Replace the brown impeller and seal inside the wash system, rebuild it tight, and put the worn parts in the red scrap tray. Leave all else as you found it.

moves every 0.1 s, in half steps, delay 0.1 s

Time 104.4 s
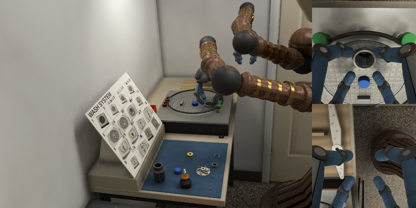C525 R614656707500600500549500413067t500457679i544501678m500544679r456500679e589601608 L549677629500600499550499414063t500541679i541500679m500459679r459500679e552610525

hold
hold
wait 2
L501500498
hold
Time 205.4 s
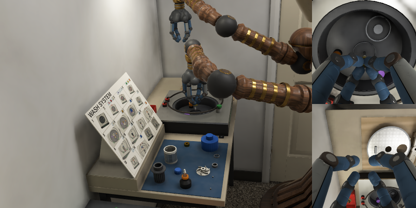C525 R525625744500600500549500413033t500474679i527500679m500526679r473500679e579594663 L532680634500600499584500446006t500513676i513500677m498487676r484503677e550616531

hold
hold
L501500498
hold
R502498496 L502500496
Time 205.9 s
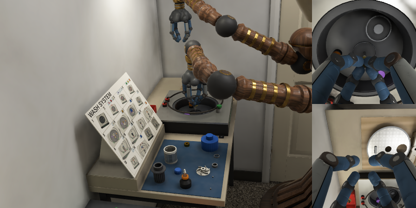C525 R525625744500600500549500413033t500474679i527500679m500526679r473500679e579594664 L531681633500600500584500446006t500513676i513500677m498487676r484503677e550617531

R501498494 L500500496
hold
hold
hold
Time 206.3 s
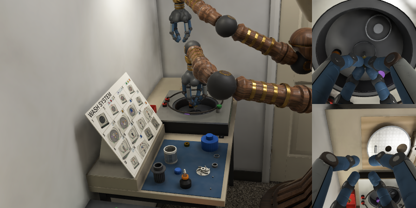C525 R525625744500600500549500413033t500474679i527500679m500526679r473500679e579594663 L531681633500600500584500446006t500513676i513500677m498487676r484503677e550617531

hold
L504502500
L504504500
L502506501
L503508499
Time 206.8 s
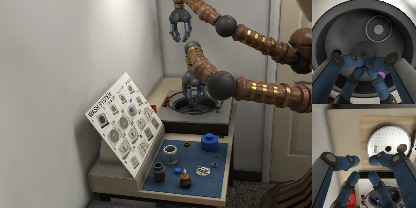C525 R525625744500600500549500413033t500474679i527500679m500526679r473500679e579594663 L531682633500600500584500446006t500513676i513500677m498487676r484503677e550617531

L503510499
L501510498
L501508498
L501508498
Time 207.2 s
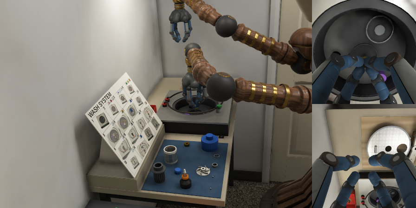C525 R525625744500600500549500413033t500474679i527500679m500526679r473500679e579594663 L531684634500600500584500446006t500513676i513500677m498487676r484503677e549619531

L503508499
L504510497
L504510497e499504502
L501508498
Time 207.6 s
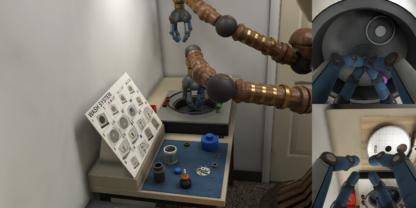C525 R525625744500600500549500413033t500474679i527500679m500526679r473500679e579594663 L532687634500600500584500446006t500513676i513499677m498487676r484503677e549620531

L501508498
L501508498
L501510498
L503510499
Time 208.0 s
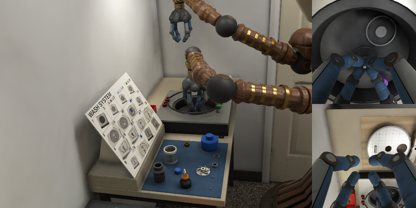C525 R525625744500600500549500413033t500474679i527500679m500526679r473500679e579594663 L531688633500600500584500446006t500513676i513500677m498487676r484503677e549620531

L503510499
L501508498
L501508498
L501508498
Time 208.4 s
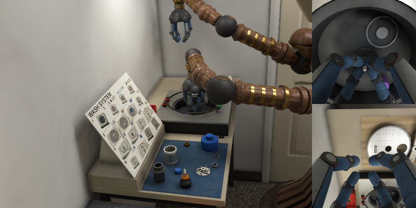C525 R525625744500600500549500413033t500474679i527500679m500526679r473500679e579594663 L531691634500600500584500446006t500513676i513500677m498487676r484503677e548622531

L501506498
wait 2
Lt500487491i477500484m502522484r523497485
Lt500497497i490500493m502509493r511497493
L501498498t500508501i506500500m502494500r496497500
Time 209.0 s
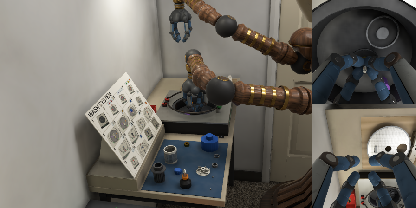C525 R525625744500600500549500413033t500474679i527500679m500526679r473500679e579594663 L531692633500600500584500446006t500513676i513500677m498487676r484503677e548623531

Lt500512503i512500502m502488502r491497502
L503498499t500514504i513500503m501486504r489497503
Lt500507502i509500503m500491503r492500503
Lt500502500i503500501m500497501r497500501
